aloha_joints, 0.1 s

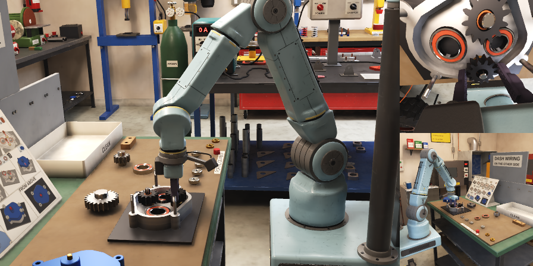R joints -28 17 -4 125 -10 44 4, 414 162 72, 1 0 -100, 13 -99 0, 50. Torso joints 468. Base. Camera 203 1221 563, 13 -95 -30, -99 -13 -3
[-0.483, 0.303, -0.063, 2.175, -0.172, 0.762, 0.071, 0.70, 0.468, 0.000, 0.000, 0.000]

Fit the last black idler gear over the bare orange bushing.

[-0.484, 0.312, -0.063, 2.180, -0.169, 0.746, 0.077, 0.56, 0.468, 0.000, 0.000, 0.000]
